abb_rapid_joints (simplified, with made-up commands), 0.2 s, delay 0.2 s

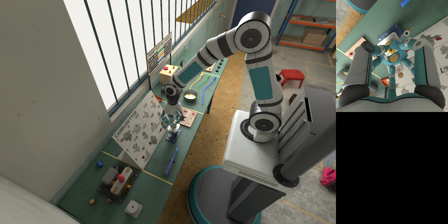R joints 1 20 124 0 37 1, 487 -5 157, -1 0 -100, 100 -3 -1, 54, tips 0 -29 147, 38 -12 146, 22 31 146, -21 30 146, -37 -12 146. Torso joints 774. Base. Camera 236 612 935, 28 -62 -73, -91 -40 -1
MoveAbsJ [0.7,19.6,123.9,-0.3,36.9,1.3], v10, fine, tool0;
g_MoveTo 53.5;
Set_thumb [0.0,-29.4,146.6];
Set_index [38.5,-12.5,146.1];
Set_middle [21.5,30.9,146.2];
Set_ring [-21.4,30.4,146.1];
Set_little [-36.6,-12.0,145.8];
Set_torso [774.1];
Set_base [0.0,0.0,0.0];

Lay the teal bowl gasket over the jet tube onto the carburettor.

MoveAbsJ [0.8,19.9,124.2,0.1,36.1,0.8], v20, fine, tool0;
g_MoveTo 38.9;
Set_thumb [0.0,-26.3,145.4];
Set_index [36.3,-12.1,145.7];
Set_middle [20.0,28.3,145.8];
Set_ring [-20.0,27.6,145.6];
Set_little [-34.5,-11.7,145.9];
